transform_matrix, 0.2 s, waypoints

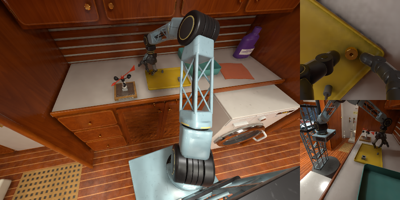R 834 -100 940, 1 0 -100, 92 38 1, 34, tips 0 -29 176, 30 125 157, 0 28 178, -30 125 157. Base. Camera 13 179 1593, 60 -20 -77, -32 -95 0
matrix: -0.381 0.925 0.007 0.834 0.925 0.381 0.004 -0.100 0.001 0.008 -1.000 0.940; gripper: 0.034; thumb: 0.000 -0.029 0.176; index: 0.030 0.125 0.157; middle: 0.000 0.028 0.178; ring: -0.030 0.125 0.157
base: 0.000 0.000 0.000

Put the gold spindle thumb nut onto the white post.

matrix: -0.381 0.924 0.009 0.838 0.924 0.381 0.004 -0.098 0.000 0.010 -1.000 0.936; thumb: 0.000 -0.030 0.176; index: 0.030 0.124 0.158; ring: -0.030 0.124 0.157
base: 0.000 0.000 -0.001
